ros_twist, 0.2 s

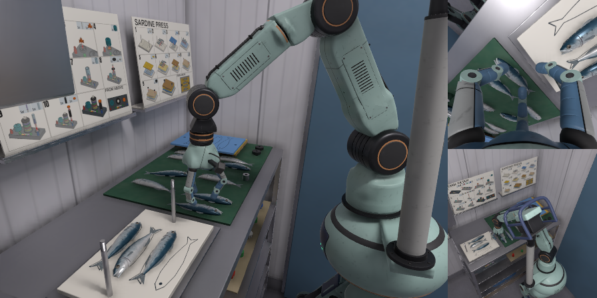R 401 210 994, 1 0 -100, 92 40 1, 52, tips 0 -34 146, 30 17 147, -29 17 147. Base. Camera 123 815 1381, 31 -88 -36, -94 -35 4

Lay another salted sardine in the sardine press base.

twist: {linear: {x: 0.036, y: -0.197, z: -0.010}, angular: {x: -0.01, y: -0.02, z: 1.21}}
gripper: {position: 0.052}
thumb: {thumb_x: 0.000, thumb_y: 0.000, thumb_z: 0.000}
index: {index_x: 0.000, index_y: 0.000, index_z: 0.000}
middle: {middle_x: 0.000, middle_y: 0.000, middle_z: 0.000}
cmd_vel: {linear: {x: 0.000, y: 0.000}, angular: {z: 0.00}}
